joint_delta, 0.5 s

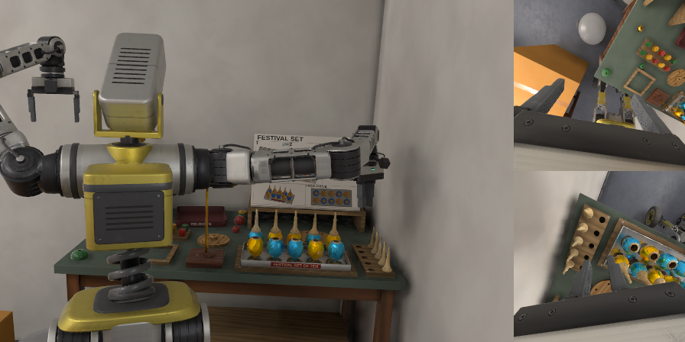R joints 75 117 -71 78 -88 100 -57, 135 -688 202, -9 -2 -100, -33 94 1, 26. L joints 139 37 -109 78 -54 110 -140, 430 223 423, 0 0 -100, -2 -100 0, 110. Torso joints 383. Base. Camera -972 -19 547, 94 -27 -20, -27 -96 4

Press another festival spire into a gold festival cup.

R492448305351520337459500 B500500500
